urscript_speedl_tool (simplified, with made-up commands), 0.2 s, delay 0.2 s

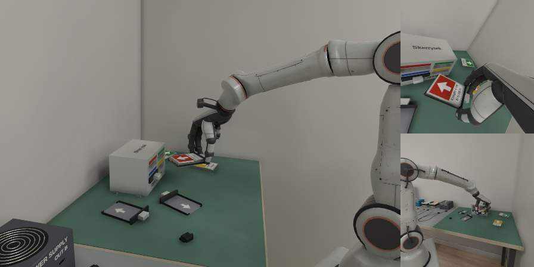R 23 341 953, -6 100 -2, -45 -1 89, 62, tips 22 19 177, 34 114 178, 10 90 178, -14 60 80, -31 60 72. Base. Camera 1251, 2 27 96, 100 -6 0

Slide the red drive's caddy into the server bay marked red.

speedl(in_tool([0.043, -0.085, 0.000, -0.04, -0.03, 0.72]), a=5)
rq_move(167)
set_thumb([0.000, 0.000, 0.000])
set_index([0.000, 0.000, 0.000])
set_middle([0.000, 0.000, 0.000])
set_ring([0.000, 0.000, 0.000])
set_little([0.000, 0.000, 0.000])
set_base([0.000, 0.000, 0.00])
